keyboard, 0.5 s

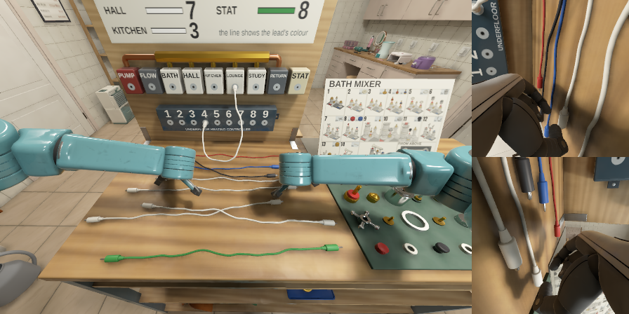R 256 391 349, 71 71 2, 0 -3 100, 12, tips 17 28 106, 18 66 108, 6 43 74. L -252 391 351, -71 70 -2, -1 -3 -100, 11, tips 18 -28 106, 17 -66 108, 6 -43 74. Base. Head 0 41. Camera 413, 0 66 75, 100 0 0

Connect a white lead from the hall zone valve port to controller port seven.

R> a1 f19 x7 thumb -1 5 0 index 0 -5 0 L> d1 f19 s1 x7 thumb 0 -5 0 index 1 4 0
